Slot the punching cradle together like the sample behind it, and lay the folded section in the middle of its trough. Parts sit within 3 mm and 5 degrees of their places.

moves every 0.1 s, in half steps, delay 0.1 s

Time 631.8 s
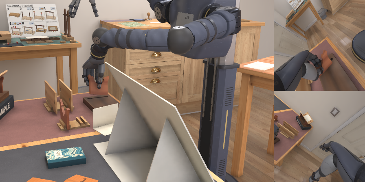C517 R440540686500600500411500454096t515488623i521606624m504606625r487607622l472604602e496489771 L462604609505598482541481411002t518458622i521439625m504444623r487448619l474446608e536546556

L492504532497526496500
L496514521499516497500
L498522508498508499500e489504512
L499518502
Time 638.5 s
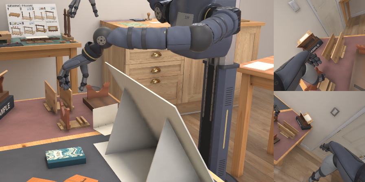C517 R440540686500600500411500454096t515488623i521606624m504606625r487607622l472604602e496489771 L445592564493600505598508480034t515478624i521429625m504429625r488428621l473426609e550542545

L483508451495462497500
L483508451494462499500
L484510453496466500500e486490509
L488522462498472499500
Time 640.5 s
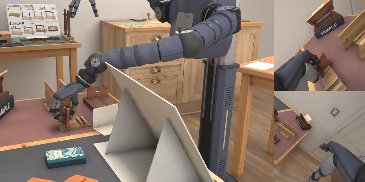C517 R440540686500600500411500454096t515488623i521606624m504606625r487607622l472604602e496489771 L440613547495600498597505524017t515469624i521439625m504437625r488438621l472437609e544549550

Lt500494499i500503499m500501500
Lt500503501i500499500
Lt501491500i500509497m500508497r499506500l500506499
Lt503484495i500509497m501509496
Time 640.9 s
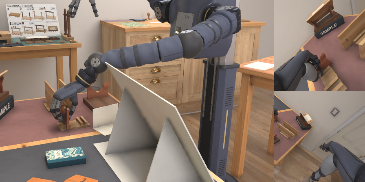C517 R440540686500600500411500454096t515488623i521606624m504606625r487607622l472604602e496489771 L439613547495600498597505524011t515466624i521441625m504438625r488438621l472437609e544549551

Lt503481493i500509496m501509495r500506499l501506499
Lt503478490i499509496m501508495r501505499l501504500
Lt502480491m500508495
hold
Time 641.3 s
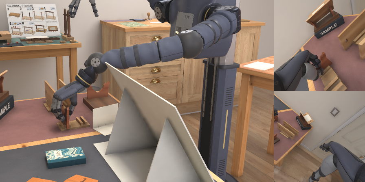C517 R440540686500600500411500454096t515488623i521606624m504606625r487607622l472604602e496489771 L440614547495600498597505524003t517461623i522442624m505445622r488446621l473444608e544549551

Lt502481492
hold
Lr500501499
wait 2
L500486500e502486496
L500472500
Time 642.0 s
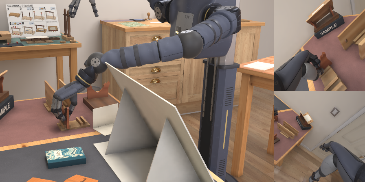C517 R440540686500600500411500454096t515488623i521606624m504606625r487607622l472604602e496489771 L439613547495600498597505524003t517461623i521442624m504445621r488447620l473445609e544549551

L503466504500504500500
L508470506498508499500
L515482515497518496500
L520490522497526496500
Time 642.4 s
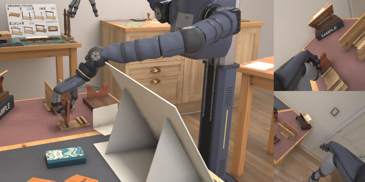C517 R440540686500600500411500454096t515488623i521606624m504606625r487607622l472604602e496490771 L440608548495600497598505521002t517461623i521442624m504446621r488448620l473445608e545545549

L526496527498532495500
L529498531497536494500
L531498532497538494500
L531498532497540494500
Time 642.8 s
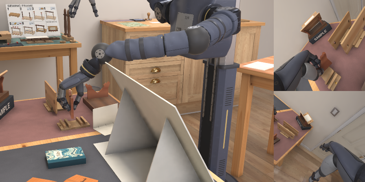C517 R440540686500600500411500454096t515488623i521606624m504606625r487607622l472604602e496490771 L445606553498600496600502498002t517461623i521442624m504446621r488448620l473445608e549545547

L531498532497540494500e513498493
L533498533497538492500e507494495
L532496535497538492500
L532498535497540494500
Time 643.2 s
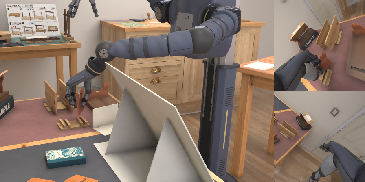C517 R440540686500600500411500454096t515488623i521606624m504606625r487607622l472604602e496489771 L452606560501600493595497470002t517461623i521442624m504446621r488448620l473445608e552544545

L531496532497540494500
L531498532497538494500
L531498532497538494500
L531496532497538494500
